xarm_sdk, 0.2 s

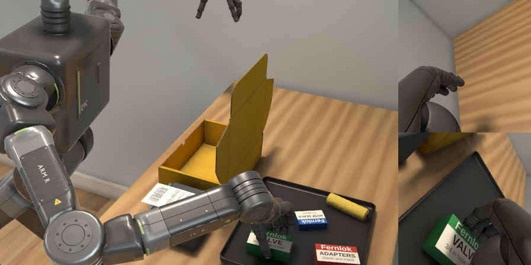R 555 -187 26, 26 -2 -97, 8 100 0, 47, tips 16 13 124, 21 75 126, 4 75 125, -13 74 121, -28 71 109. L 315 465 302, 0 0 -100, -100 0 0, 96, tips 15 12 123, 21 -106 124, 4 -106 125, -13 -107 122, -28 -104 102. Base. Camera 563 -978 753, -18 84 -51, 98 21 1
right.set_servo_cartesian([555.1, -187.4, 25.8, 179.8, 15.1, 175.6])
right.set_gripper_position(412)
right.move_thumb(16.0, 13.2, 124.3)
right.move_index(21.0, 75.0, 125.5)
right.move_middle(3.9, 74.6, 125.2)
right.move_ring(-12.6, 74.2, 121.4)
right.move_little(-27.5, 70.9, 109.1)
left.set_servo_cartesian([315.3, 464.7, 302.1, -179.8, -0.1, -90.0])
left.set_gripper_position(850)
left.move_thumb(15.0, 12.0, 123.1)
left.move_index(21.1, -105.7, 124.2)
left.move_middle(4.0, -106.2, 125.3)
left.move_ring(-12.6, -106.9, 121.5)
left.move_little(-28.2, -104.4, 102.2)
base.move(0.0, 0.0, 0.0)

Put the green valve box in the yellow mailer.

right.set_servo_cartesian([554.5, -187.9, 33.2, 179.8, 15.1, 175.6])
right.set_gripper_position(281)
right.move_thumb(15.9, 29.2, 122.3)
right.move_index(20.9, 66.6, 124.3)
right.move_middle(4.0, 69.1, 124.1)
right.move_ring(-12.4, 72.7, 121.4)
right.move_little(-27.6, 71.2, 109.1)
base.move(-0.2, -0.1, 0.0)
